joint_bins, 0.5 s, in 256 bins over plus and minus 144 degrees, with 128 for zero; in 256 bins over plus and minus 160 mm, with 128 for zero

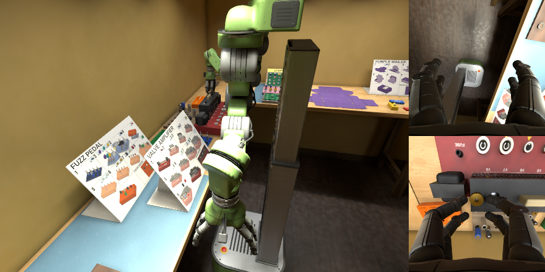R joints 51 7 66 34 132 134 -12, 403 -581 187, 3 0 -100, -3 100 0, 32, tips 18 -24 146, 18 24 146, -18 24 147, -18 -24 147. L joints 96 -28 88 54 117 151 -152, 45 573 204, 0 0 -100, 99 12 0, 126, tips 18 74 147, 18 -74 147, -18 -74 147, -18 74 147. Torso joints 838. Base. Camera -24 904 722, 27 -81 -51, -96 -29 -4

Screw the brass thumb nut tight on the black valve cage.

128 124 138 119 130 126 76 65 128 128 128 128 128 128 128 128 128 128 128 128 128 128 128 128 128 128 128 255 128 128 128 128 128 128 128 128 128 128 128 128 128 128 128 128
